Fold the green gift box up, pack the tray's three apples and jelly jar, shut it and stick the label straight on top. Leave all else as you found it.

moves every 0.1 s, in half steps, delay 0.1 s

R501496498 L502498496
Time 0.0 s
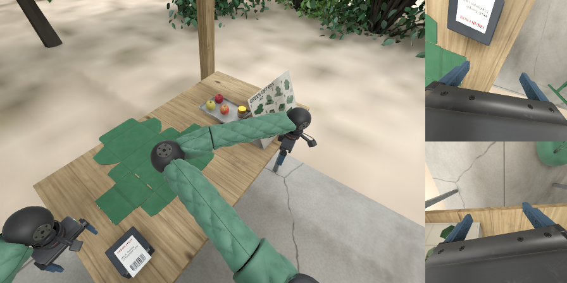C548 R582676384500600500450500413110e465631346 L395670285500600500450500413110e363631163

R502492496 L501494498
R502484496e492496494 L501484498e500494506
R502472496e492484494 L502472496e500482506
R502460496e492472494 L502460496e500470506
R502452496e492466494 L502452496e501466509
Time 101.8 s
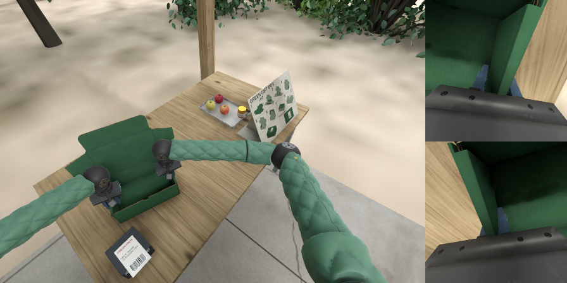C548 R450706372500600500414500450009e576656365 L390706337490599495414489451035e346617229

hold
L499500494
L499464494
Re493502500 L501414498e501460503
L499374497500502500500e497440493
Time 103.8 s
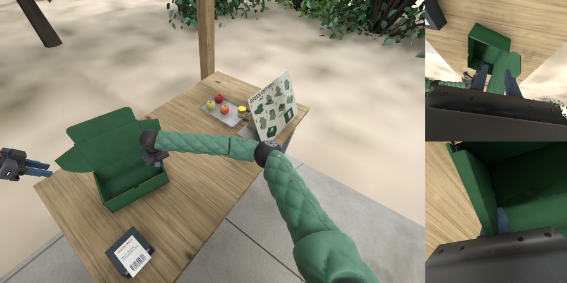C548 R434706386500600501417500444009e559654366 L354643344544584532435506576035e335612200

L459500559
L481504535501502503500
Le513498538
L503496499
hold
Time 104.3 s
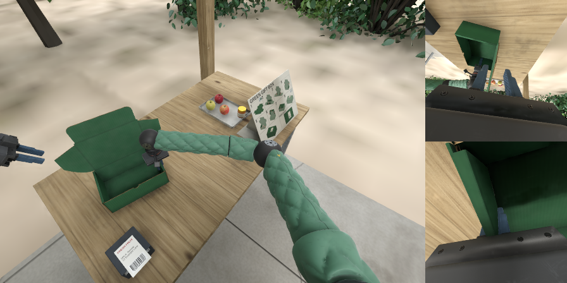C548 R434706387500600501417500444009e559654366 L343642355551581530445503584035e340614214

hold
L504498501500500500500
Re484492501
Re487468508 L503498499
Re485446514
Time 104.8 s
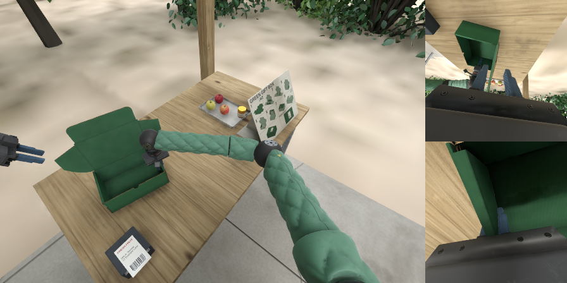C548 R434706386500600501417500444009e560653366 L344642356551581530445503584035e340613214

Re483440515
Re482442512
Re479444510
Re477440509
Re475438507
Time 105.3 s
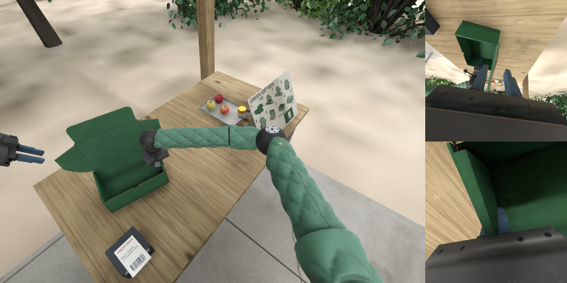C548 R434706386500600500417500444009e559636370 L344642356551581530445503584035e340613215

Re472440505
Re469442503
Re466446501
Re462448498
R504504498
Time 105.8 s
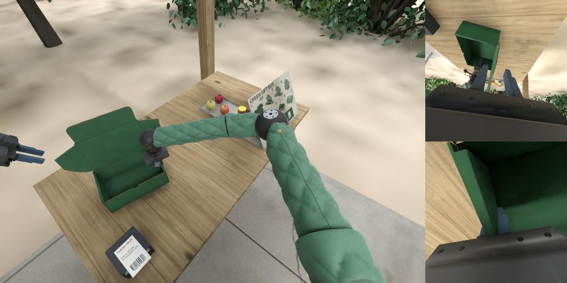C548 R434706386500600500417500444009e556617372 L343642356551581530445503584035e340613215

Re455428496 Le506506519
Re441398491
Re449432489
Re455452488
Re455458488
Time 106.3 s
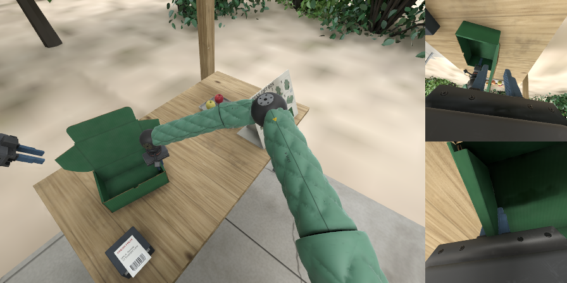C548 R434706386500600500417500445009e550599371 L343642355551581530445503584035e340614215

hold
hold
hold
hold
B500499500
